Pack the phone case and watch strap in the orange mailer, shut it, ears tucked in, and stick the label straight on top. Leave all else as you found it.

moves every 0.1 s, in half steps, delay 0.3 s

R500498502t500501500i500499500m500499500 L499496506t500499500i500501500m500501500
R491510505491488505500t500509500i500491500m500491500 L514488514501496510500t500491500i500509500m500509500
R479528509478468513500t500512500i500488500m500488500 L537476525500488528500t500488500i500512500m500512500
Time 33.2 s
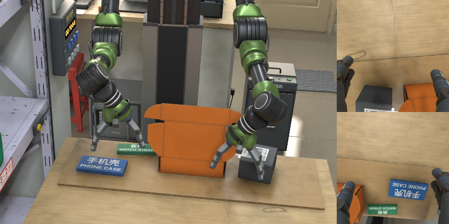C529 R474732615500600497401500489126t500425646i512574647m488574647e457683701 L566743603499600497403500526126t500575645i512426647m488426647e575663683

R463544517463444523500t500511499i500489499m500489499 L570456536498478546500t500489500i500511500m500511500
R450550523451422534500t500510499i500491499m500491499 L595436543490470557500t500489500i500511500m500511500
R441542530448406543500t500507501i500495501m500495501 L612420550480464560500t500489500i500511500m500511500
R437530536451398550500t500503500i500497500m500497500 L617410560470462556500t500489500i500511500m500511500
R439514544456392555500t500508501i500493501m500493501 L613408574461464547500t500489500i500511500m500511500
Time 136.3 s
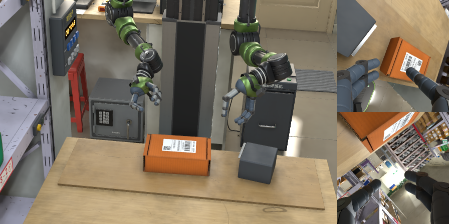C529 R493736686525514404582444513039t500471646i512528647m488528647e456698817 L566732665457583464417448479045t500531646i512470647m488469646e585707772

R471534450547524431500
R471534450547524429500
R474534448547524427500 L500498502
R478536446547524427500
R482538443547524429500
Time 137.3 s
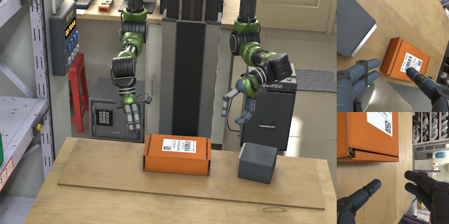C529 R483752665524550417499414448039t500471646i512528647m488528647e475707791 L566732665457583464417448479045t500531646i512470647m488469646e585707772

R547518483
R553506494
R552500500500502498500
R532496500t500499500
R508488505
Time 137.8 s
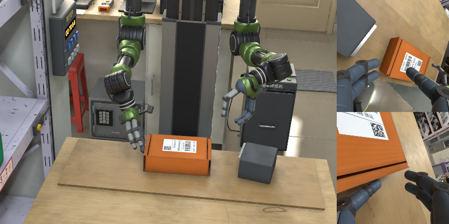C529 R490760657531557424473429435039t500472646i512528647m488528647e474707774 L566732665457583464417448479045t500531646i512470647m488469646e585707772

R481470517
R464448534
R454428551
R452414563
R455412565
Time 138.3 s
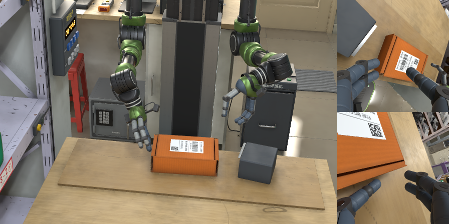C529 R493758657531557424472429435040t500471646i512528647m488528647e474707774 L566732665457583464417448479045t500531646i512470647m488469646e585707772

R460418559
R471444542
R484468523
hold
R498496504
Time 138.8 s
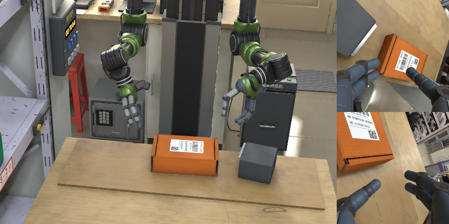C529 R484742669531557424472429435040t500471646i512528647m488528647e475707784 L566731665457583464417448479045t500531646i512470647m488469646e585707772

hold
hold
hold
hold
hold
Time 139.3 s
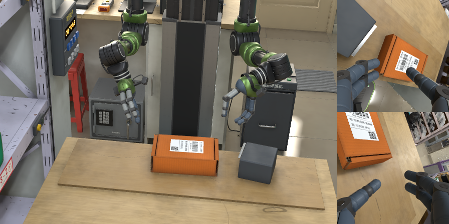C529 R483739671531557424472429435040t500471646i512528647m488528647e475707786 L566732665457583464417448479045t500531646i512470647m488469646e585707772

hold
hold
hold
hold
hold
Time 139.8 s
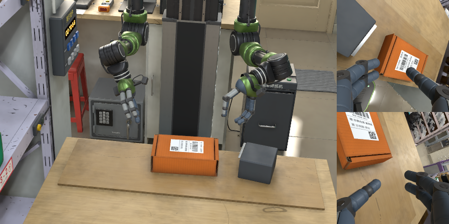C529 R483739671531557424472429435040t500471646i512528647m488528647e475707786 L566732665457583464417448479045t500531646i512470647m488469646e585707772

done
